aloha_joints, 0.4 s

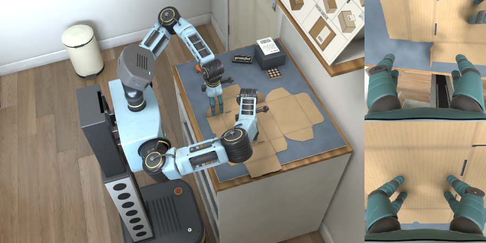R joints 106 15 -114 87 -73 72 -25, 478 -23 28, 0 0 -100, 2 -100 0, 80, tips 19 -48 131, 19 49 131, -19 48 131, -19 -47 131. L joints 121 36 -109 120 -71 86 -12, 372 123 114, 0 15 -99, 1 -99 -15, 112, tips 19 66 131, 19 -66 131, -19 -66 131, -19 65 131. Torso joints 623. Base. Camera 70 -973 1422, 9 61 -78, 96 -26 -10
[2.108, 0.630, -1.909, 2.091, -1.231, 1.506, -0.205, 1.00, 0.019, 0.066, 0.131, 0.019, -0.066, 0.131, -0.019, -0.066, 0.131, -0.019, 0.065, 0.131, 1.845, 0.254, -1.982, 1.512, -1.272, 1.257, -0.432, 0.72, 0.019, -0.048, 0.131, 0.019, 0.049, 0.131, -0.019, 0.048, 0.131, -0.019, -0.047, 0.131, 0.623, 0.000, 0.000, 0.000]

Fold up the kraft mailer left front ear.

[2.072, 0.555, -1.884, 1.954, -1.221, 1.494, -0.256, 0.76, 0.019, 0.051, 0.131, 0.019, -0.050, 0.132, -0.019, -0.049, 0.132, -0.019, 0.050, 0.131, 1.923, 0.362, -1.954, 1.509, -1.236, 1.369, -0.540, 1.00, 0.019, -0.065, 0.131, 0.019, 0.066, 0.132, -0.019, 0.066, 0.131, -0.019, -0.066, 0.131, 0.623, 0.000, 0.000, 0.000]
